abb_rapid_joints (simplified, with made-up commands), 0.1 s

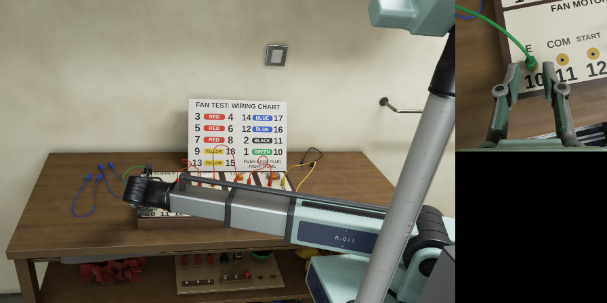R joints -66 86 133 133 -43 -78 83, 495 635 81, 67 -12 -73, -18 -98 0, 28. Torso joints 647. Base. Camera -560 622 884, 85 -18 -49, -16 -98 9
MoveAbsJ [-66.2,86.1,132.9,133.2,-42.8,-78.0,82.6], v10, fine, tool0;
g_MoveTo 28.3;
Set_torso [646.9];
Set_base [0.0,0.0,0.0];

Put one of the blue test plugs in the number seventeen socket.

MoveAbsJ [-69.3,89.7,127.1,127.4,-42.4,-82.2,81.8], v300, fine, tool0;
